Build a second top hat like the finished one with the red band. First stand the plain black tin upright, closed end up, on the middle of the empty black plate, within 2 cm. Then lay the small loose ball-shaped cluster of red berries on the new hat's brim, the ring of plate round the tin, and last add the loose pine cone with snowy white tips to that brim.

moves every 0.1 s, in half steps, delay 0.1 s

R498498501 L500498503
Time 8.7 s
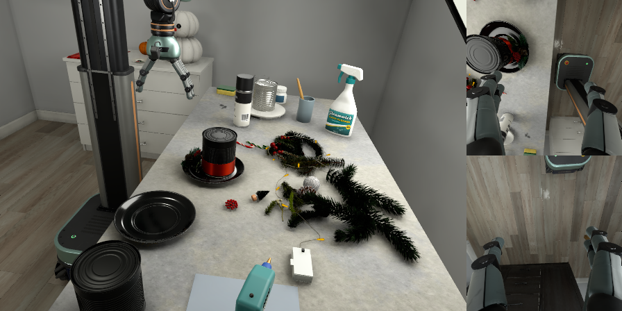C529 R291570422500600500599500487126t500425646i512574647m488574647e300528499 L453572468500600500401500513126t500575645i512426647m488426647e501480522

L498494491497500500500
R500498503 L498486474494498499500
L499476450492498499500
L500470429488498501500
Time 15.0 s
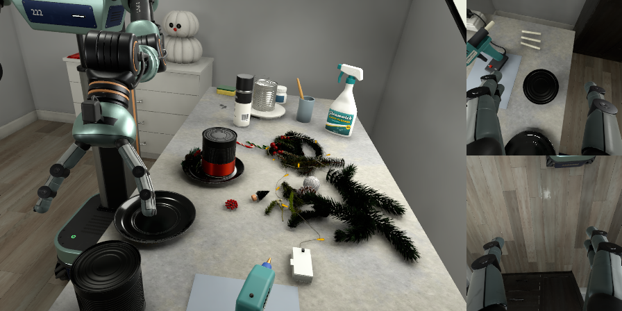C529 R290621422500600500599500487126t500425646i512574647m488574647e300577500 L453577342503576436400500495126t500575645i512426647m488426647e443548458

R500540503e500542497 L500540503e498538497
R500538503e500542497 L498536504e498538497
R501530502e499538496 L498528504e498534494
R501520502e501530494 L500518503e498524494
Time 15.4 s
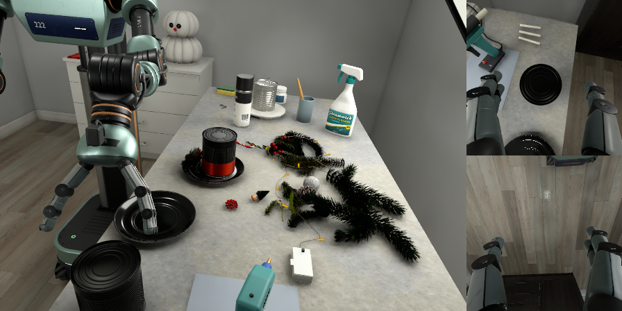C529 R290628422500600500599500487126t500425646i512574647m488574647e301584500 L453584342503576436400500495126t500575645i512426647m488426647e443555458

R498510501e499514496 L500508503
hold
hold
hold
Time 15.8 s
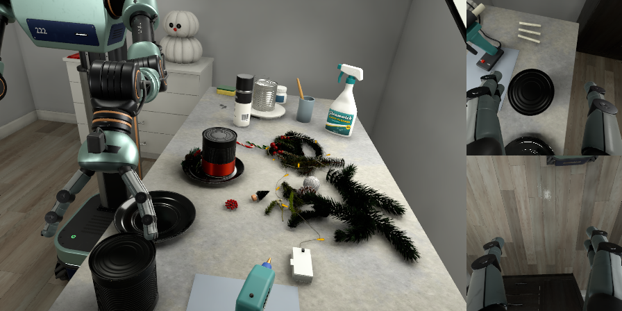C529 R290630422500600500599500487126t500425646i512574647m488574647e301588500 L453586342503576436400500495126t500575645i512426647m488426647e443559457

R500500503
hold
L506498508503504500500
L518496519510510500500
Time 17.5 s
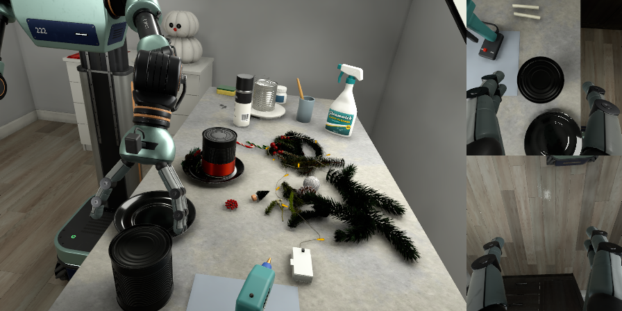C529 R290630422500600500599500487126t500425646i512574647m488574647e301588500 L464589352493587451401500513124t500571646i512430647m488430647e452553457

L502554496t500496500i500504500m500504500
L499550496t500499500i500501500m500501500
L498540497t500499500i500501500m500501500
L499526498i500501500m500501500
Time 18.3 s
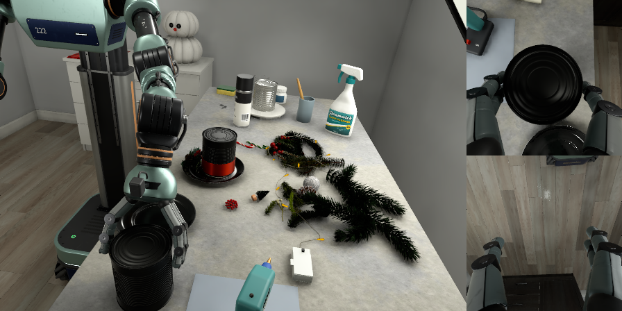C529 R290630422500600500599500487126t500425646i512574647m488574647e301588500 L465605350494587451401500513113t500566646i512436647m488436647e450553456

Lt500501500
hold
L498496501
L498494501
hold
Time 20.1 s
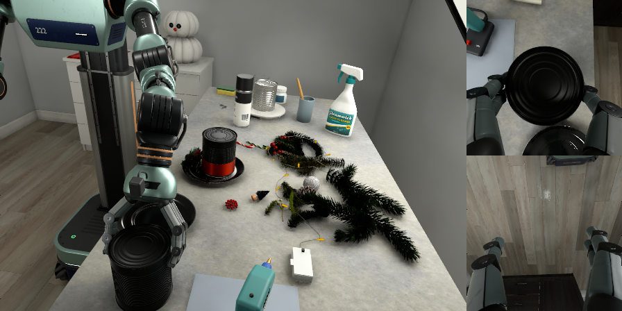C529 R290630422500600500599500487126t500425646i512574647m488574647e301588500 L465605349494587451401500513097t500558646i512444647m488444647e449552456

Lt500487501i500509501m500510501
Lt500482501i500514501m500514501
hold
L498490507t500482500i500515500m500515500
L496478511
L498464514
L496452518
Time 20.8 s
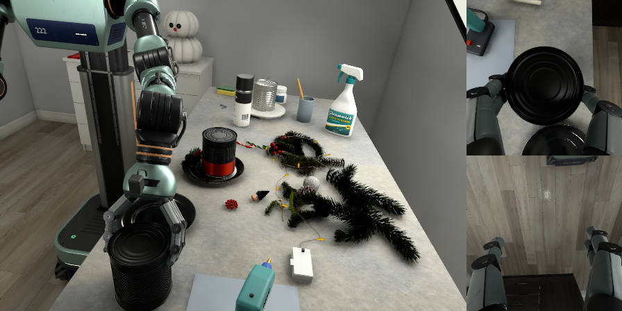C529 R290630422500600500599500487126t500425646i512574647m488574647e301588500 L465603350494587451401500513094t500557646i512445647m488445647e450554457

L498452520
L497462515
L497476510
hold
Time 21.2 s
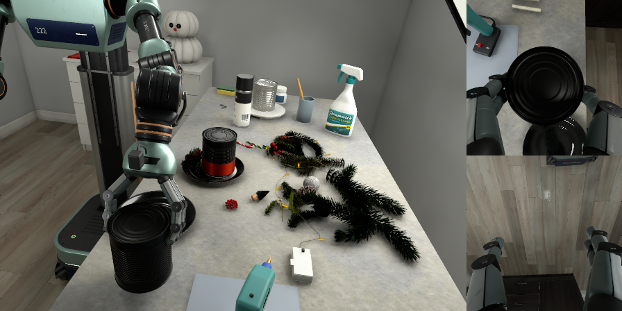C529 R291630422500600500599500487126t500425646i512574647m488574647e301588500 L465595353494587450401500513094t500557646i512446647m488445647e452557460

hold
hold
hold
L498496517500510500500
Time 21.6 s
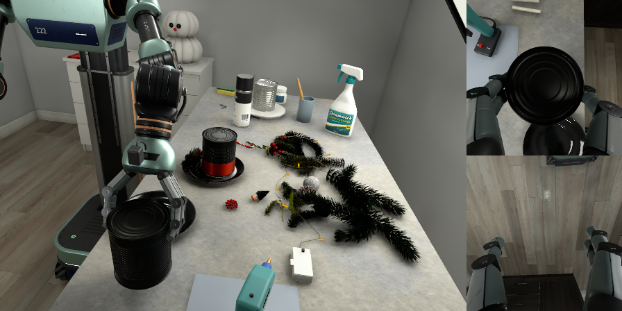C529 R290630422500600500599500487126t500425646i512574647m488574647e301588500 L465594353494587451401500513094t500557646i512446647m488445647e453557460

L496496534500522500500
L496500554500534500500
L494500571500546500500
L493500582501556502500
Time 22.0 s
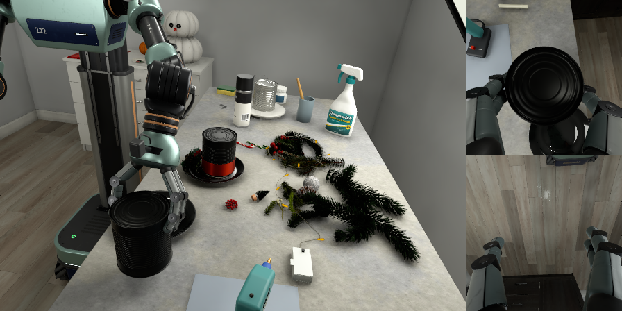C529 R290630422500600500599500487126t500425646i512574647m488574647e301588500 L464594361485587453405501531094t500557646i512446647m488445647e457560464

L492500587501560502500
L492500587500560500500
R498498501 L490500589500560500500
L490500589500560503500
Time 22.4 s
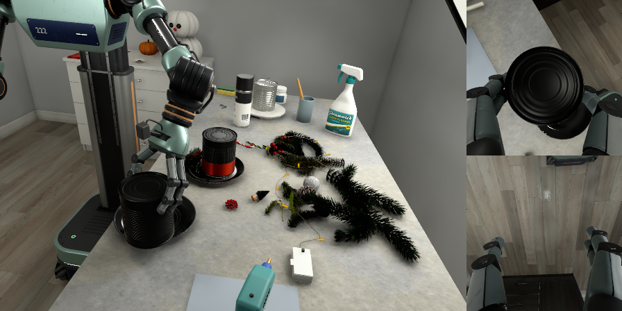C529 R291630422500600500599500487126t500425646i512574647m488574647e300588500 L462595379467587463427501568094t500557646i512446647m488445647e468564476

L491500583500556503500
L492508567501546502500
L494516548501532502500
L495524529500520500500
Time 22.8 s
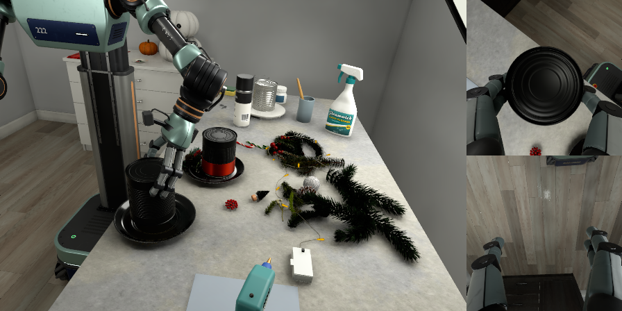C529 R291630422500600500599500487126t500425646i512574647m488574647e300588499 L460596395455586477455500589094t500557646i512446647m488445647e477564485

L497528515500510500500
L498528507
L498524504
L500512503
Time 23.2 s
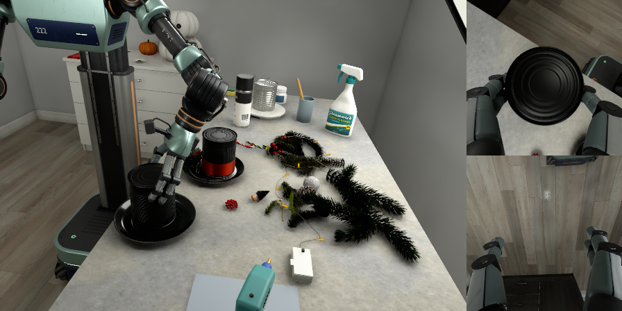C529 R291630422500600500599500487126t500425646i512574647m488574647e300588499 L460603397454586480461500592094t500557646i512446647m488445647e477565487

L500502503
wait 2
Lt500484501i500512501m500512501
Lt500492503i500504502m500504502
Lt500503503i500494502m500494502
Lt500517500i500484500m500484500
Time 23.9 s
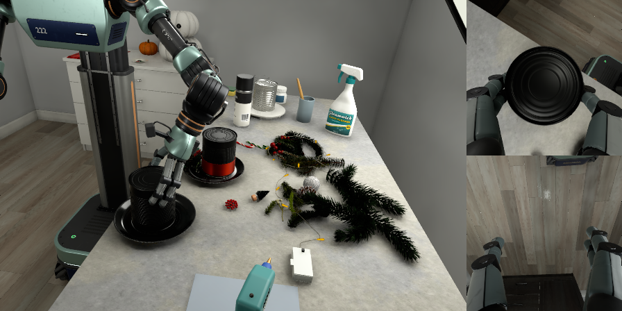C529 R291630422500600500599500487126t500425646i512574647m488574647e301588499 L460604397454586481461500592096t500557647i512444647m488444647e477566487

Lt500516499i500487500m500487500
Lt500513498i500491499m500491499
Li500494499m500494499
Lt500503499i500496499m500496499
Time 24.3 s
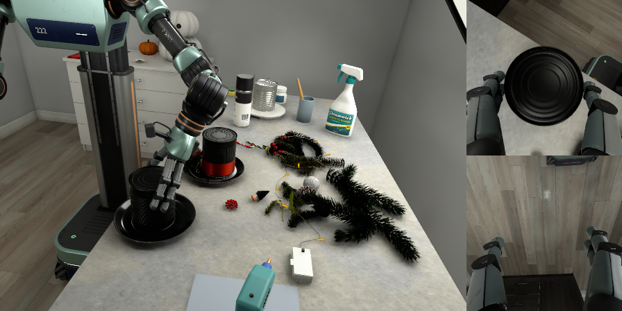C529 R291630422500600500599500487126t500425646i512574647m488574647e301588499 L460604397454586481461500592126t500573646i512430648m488430648e477566487

hold
L498486501
L498468501
L506446505500504497500t500492500i500508500m500508500
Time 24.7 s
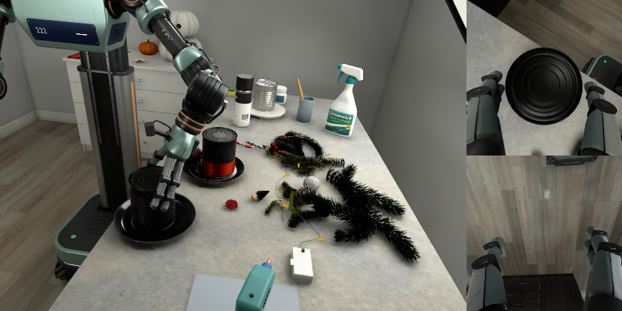C529 R291630422500600500599500487126t500425646i512574647m488574647e301588499 L460602397454586480461500592126t500575646i512426647m488426647e477566487

L519428511499510493500t500488500i500512500m500512500
L543442520499520486500t500489500i500511500m500511500
L573484529497534477500t500491499i500510499m500510499
L590524534498544471500t500493499i500510499m500510499
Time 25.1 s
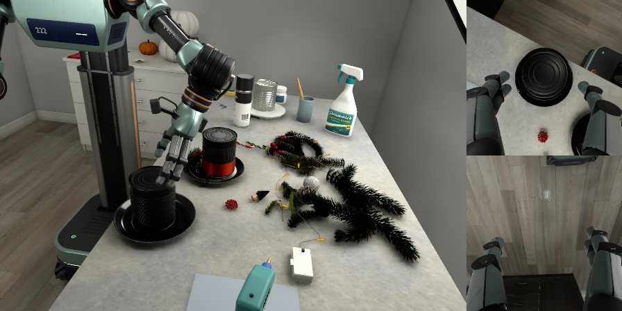C529 R290630422500600500599500487126t500425646i512574647m488574647e301588499 L466591400458590484471503596108t500563646i512438647m488438647e480560485

L594544536497550467500t500494500i500511500m500511500
L584552536499550466500t500494500i500512500m500512500
L583558539500552464500t500493500i500512496m500512496
L578558538501552466500t500492500i500512493m500512493
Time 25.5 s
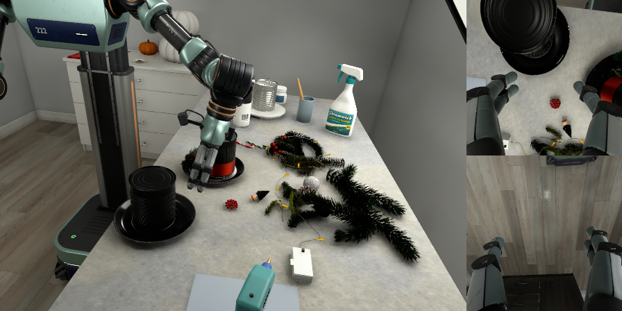C529 R291630422500600500599500487126t500425646i512574647m488574647e300588499 L486601407477597495508507599087t500556646i512452647m488452647e482558486

L572558538501550469500t500492500i500513486m500513486
L559548533499542473500t500491497i500512487m500512487
L542536525500530480500t500491494i500509491m500509491
L525518516500518487500t500491491i500503497m500503497
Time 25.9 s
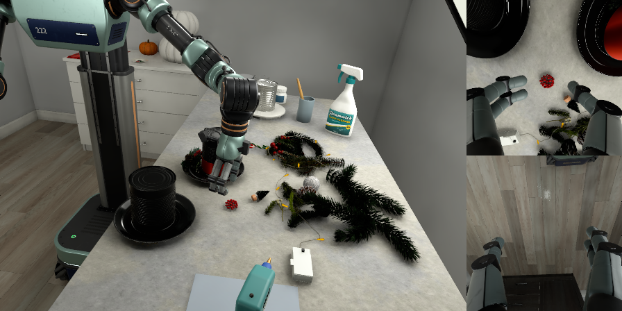C529 R291630422500600500599500487126t500425646i512574647m488574647e300588499 L501613414496600499541502591059t500545644i512469632m488469632e484560491

Lt500488487i500501499m500501499
L500498503500502497500t500491495i500502499m500502499
Lt500502500i500501500m500501500
Lt500501498
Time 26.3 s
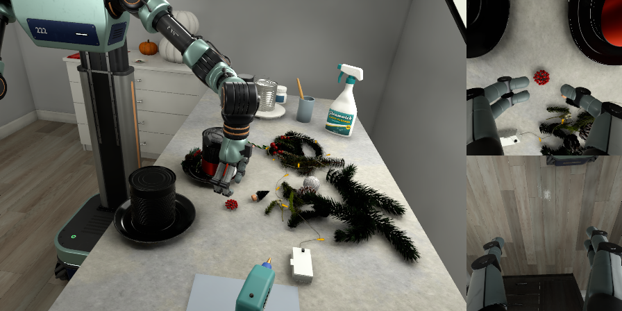C529 R290630422500600500599500487126t500425646i512574647m488574647e300588499 L503615415500600500546500589044t500532633i512472630m488472630e484560492

Lt500499495
Lt500495495
L498504501t500496498
L500518500t500500501i500501500m500501500
L500532497t500498500i500499500m500499500
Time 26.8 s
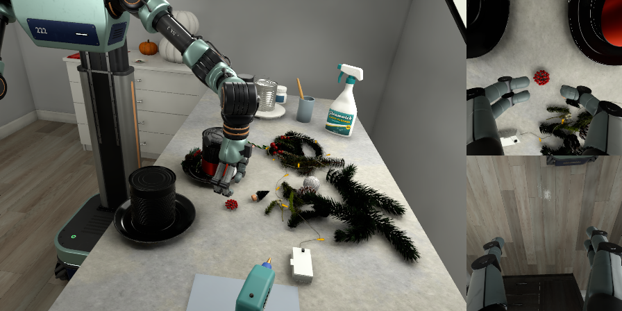C529 R291630422500600500599500487126t500425646i512574647m488574647e300588499 L504615415500600500546500589042t500531630i512472631m488472631e484561492

L500540497i500499500m500499500
L500538497
L500532500
L498524501
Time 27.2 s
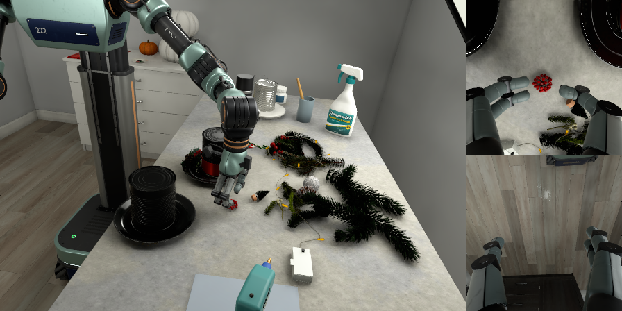C529 R291630422500600500599500487126t500425646i512574647m488574647e300588499 L504623414500600500546500589041t500530630i512471631m488471631e481563490

L500520503
L500514503
hold
L497498502
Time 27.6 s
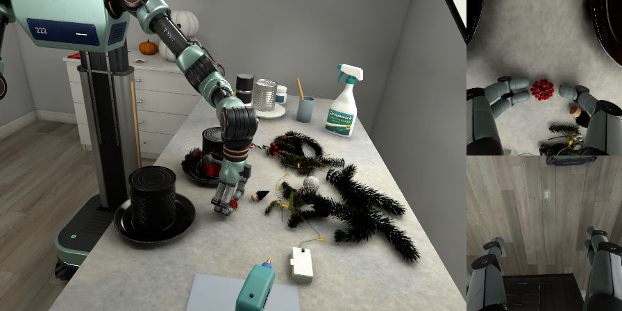C529 R291630422500600500599500487126t500425646i512574647m488574647e300588499 L504629414500600500546500589041t500529630i512471631m488471631e479565489

hold
hold
Lt500495500i500505500m500505500
hold
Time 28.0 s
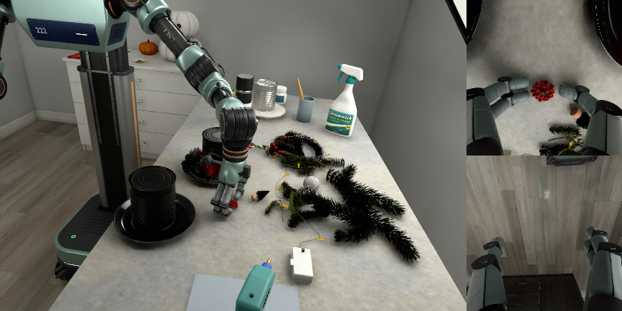C529 R291630422500600500599500487126t500425646i512574647m488574647e300588499 L504629414500600500546500589040t500529630i512472631m488472631e479565489

Li500505500m500505500
Lt500497500i500505500m500505500
Li500505500m500505500
Lt500498500i500505500m500505500
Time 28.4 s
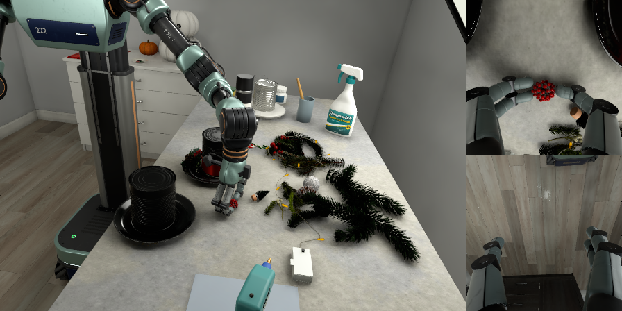C529 R291630422500600500599500487126t500425646i512574647m488574647e300588499 L504629414500600500546500589029t500524630i512478631m488478631e479565489

Lt500502500i500505500m500499500
Li500505500m500499500
Lt500499499i500500499m500502499
Lt500495498i500500499m500504499
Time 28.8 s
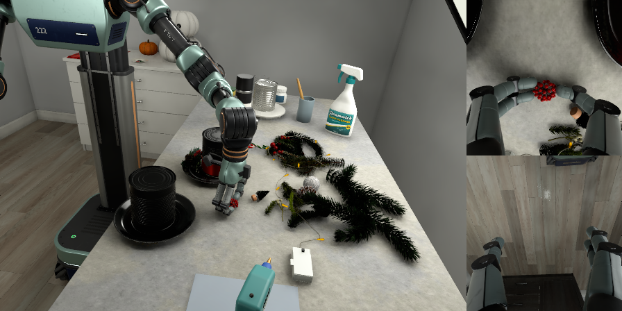C529 R290630422500600500599500487126t500425646i512574647m488574647e300588499 L504629414500600500546500589029t500526630i512482631m488478631e479565489

Lt500496498
Lt500497499
L498492501i500502499
L498484501t500497499m500503499
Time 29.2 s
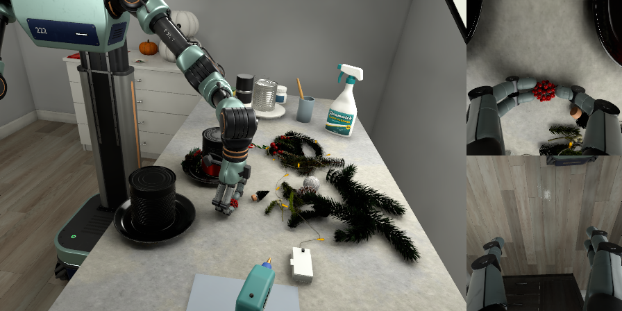C529 R291630422500600500599500487126t500425646i512574647m488574647e300588499 L504629414500600500546500589026t500524629i512481630m488479631e479565489

L500476503
L498474504t500496499i500503500m500504499
L498470504
L498460501i500503499m500505498
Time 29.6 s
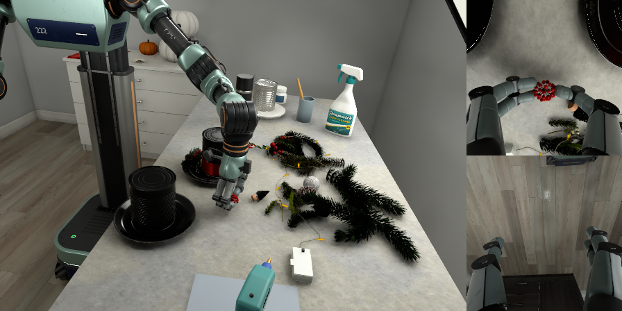C529 R291630422500600500599500487126t500425646i512574647m488574647e300588499 L504624414500600500546500589026t500523629i512482630m488480631e480564490

L500456503
L498460501
L498474504t500495498i500503499
hold
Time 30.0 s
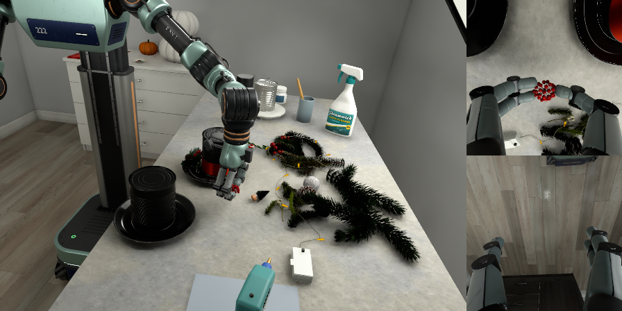C529 R291630422500600500599500487126t500425646i512574647m488574647e300588499 L504617414500600500546500589025t500523630i512482630m488480630e483561491

hold
hold
hold
L491494507498510497500
L479490516496522495500
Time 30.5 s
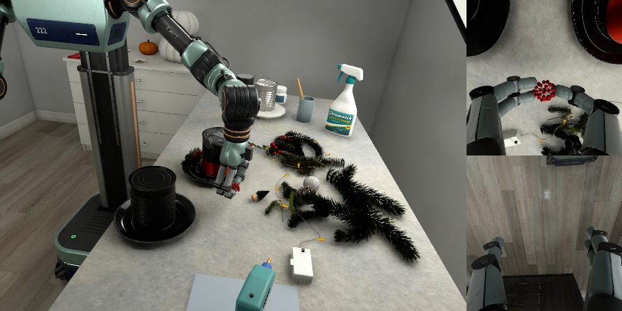C529 R291630422500600500599500487126t500425646i512574647m488574647e300588499 L504616414500600500546500589025t500523630i512482630m488480630e483561491

L467484526492536493500
L457482533488546491500
L445484540487552490500
L435488540487556490500t500494498m500505498
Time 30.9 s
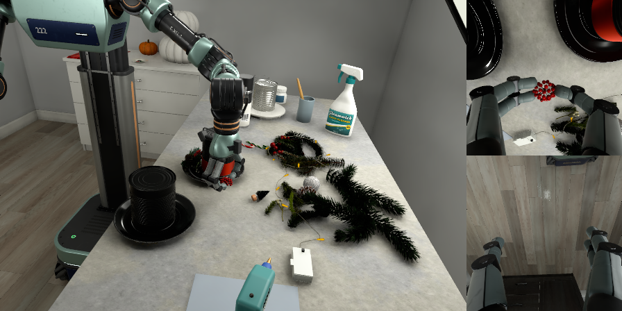C529 R291630422500600500599500487126t500425646i512574647m488574647e300588499 L498614418505600494566501576025t500523630i512482630m488480630e489558501

L423494534487556490500i500504499m500506498
L410498527487554490500
L400502512489544493500
L398504493488534494500
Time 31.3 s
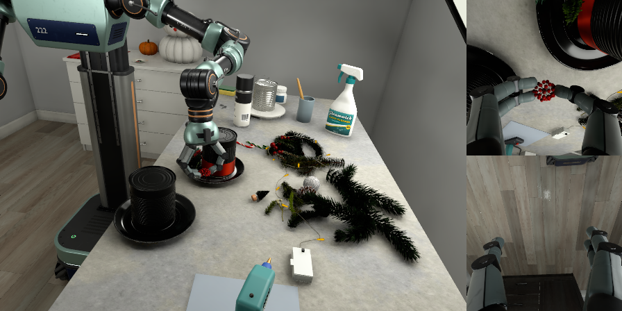C529 R290630422500600500599500487126t500425646i512574647m488574647e300588499 L483613425509598482590500544025t500523630i512482630m488480631e498546511

L400506476488522497500
L410506469490516497500
L424510468492512499500
L445516472494508499500
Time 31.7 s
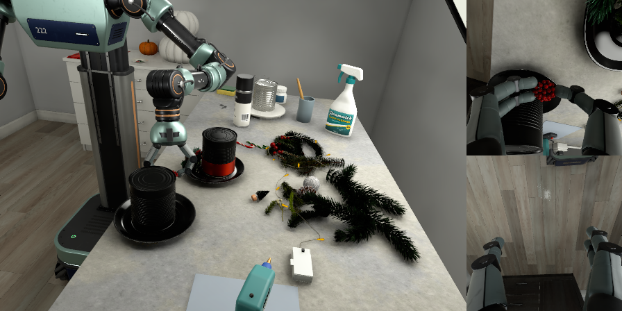C529 R291630422500600500599500487126t500425646i512574647m488574647e301588499 L462615420507596473597500526025t500523630i512482630m488480631e485569511

L468522479
L486526485
L496526488497500500500
L499522493
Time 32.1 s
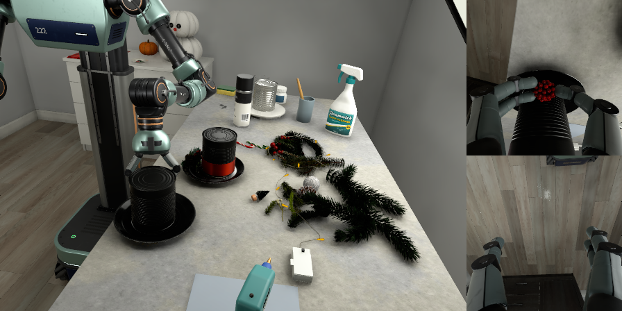C529 R290630422500600500599500487126t500425646i512574647m488574647e301588499 L454620415506595470598500522025t500523630i512482630m488480631e470582507

L500512497
L500504500
hold
hold
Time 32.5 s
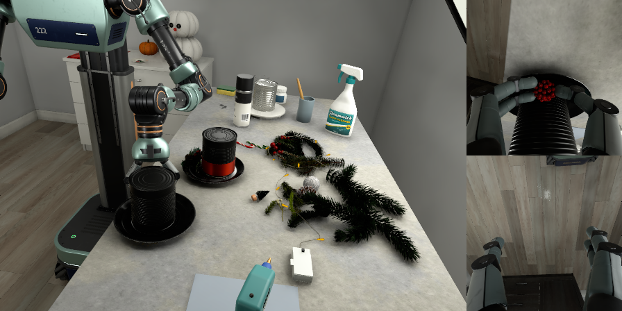C529 R290630422500600500599500487126t500425646i512574647m488574647e300588499 L454623414507595470598500522025t500523630i512482630m488480631e469582507

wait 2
Lt500497499i500502499m500503499
Lt500499500i500501500m500501500
Lt500502500i500498500m500499500
Lt500503500i500497500m500497500
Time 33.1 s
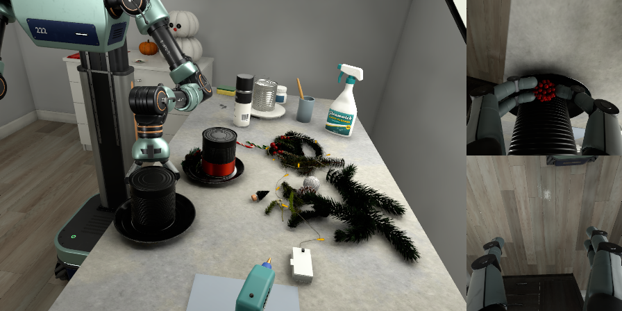C529 R290630422500600500599500487126t500425646i512574647m488574647e300588499 L454623414506595470598500522026t500524630i512482631m488480631e469582508

Lt500504500i500496500m500496500
Lt500506500i500491500m500493500
Lt500503499
hold
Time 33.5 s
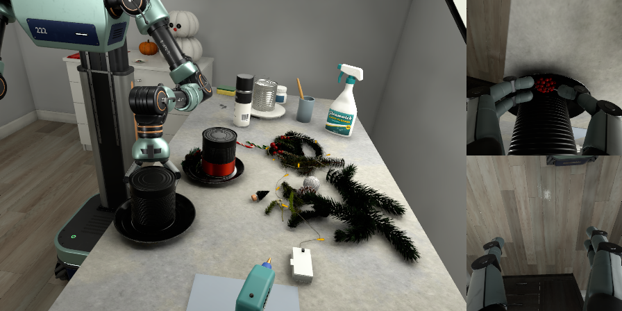C529 R290630422500600500599500487126t500425646i512574647m488574647e300588499 L454623414507595470598500522037t500529630i512476631m488474631e469582508

hold
hold
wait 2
L500490503
L499476506
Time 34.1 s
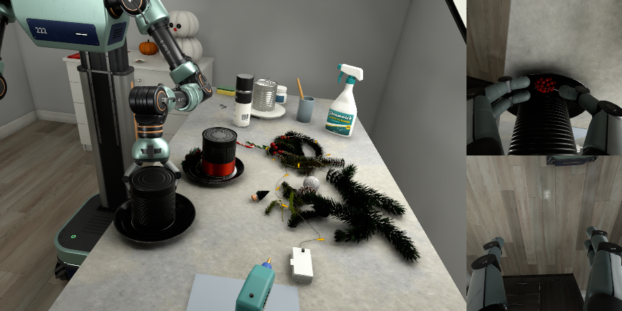C529 R290630422500600500599500487126t500425646i512574647m488574647e301588499 L454622414506595470598500522040t500529629i512472631m488472631e469582508

L496460511
L495446516
L495448519
L496460518
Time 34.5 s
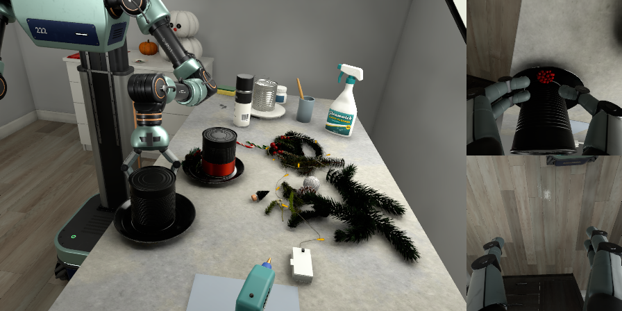C529 R290630422500600500599500487126t500425646i512574647m488574647e300588499 L454614416507595469598500522040t500529629i512472631m488472631e473579507

L498476514
hold
L498496504
hold
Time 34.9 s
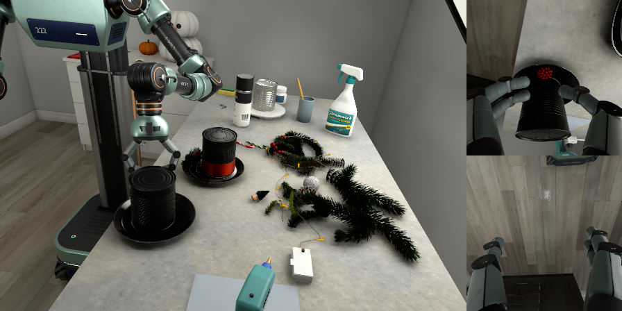C529 R290630422500600500599500487126t500425646i512574647m488574647e300588499 L454610418507595469598500522040t500529629i512472631m488472631e477576508

hold
Lt500501502i500498502m500498502
Lt500510511i500489510m500489510
Lt500525516i500472516m500472516
Lt500538514i500466514m500466514
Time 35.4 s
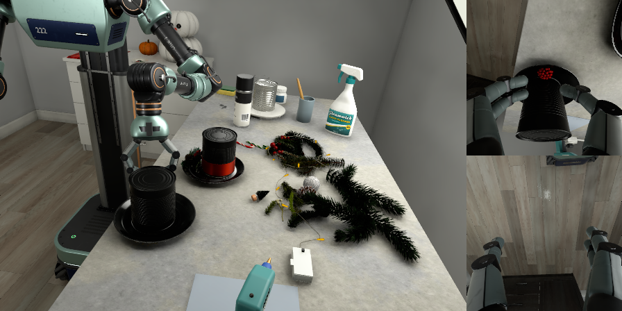C529 R290630422500600500599500487126t500425646i512574647m488574647e300588499 L453610418507595470598500522053t500535636i512465637m488465638e477576507

Lt500535505i500471506m500471506
Lt500522500i500484501
Li500489499m500490499
Li500494499m500494499
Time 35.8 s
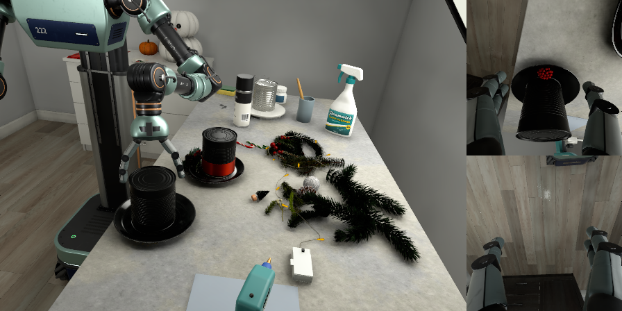C529 R290630422500600500599500487126t500425646i512574647m488574647e300588499 L453610418506595470598500522126t500574646i512431647m488431648e477576507

hold
L509496505502502499500t500491500i500509500m500509500
L527494512506502498500t500488500i500512500m500512500
L553494520509502495500t500489500i500511500m500511500
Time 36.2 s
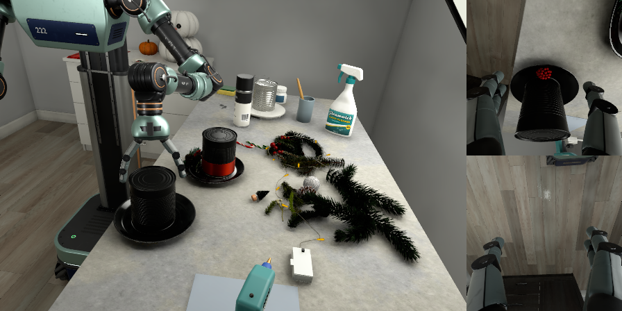C529 R290630422500600500599500487126t500425646i512574647m488574647e300588499 L455610418507595470598500521121t500570646i512432647m488432647e478575508

L578492525514504495500t500492499i500511499m500510499
L594492526515506496500t500493500i500511500m500510500
L604490523515504496500t500494500i500511500m500511500
L609490517515502496500t500494500i500512500m500511500
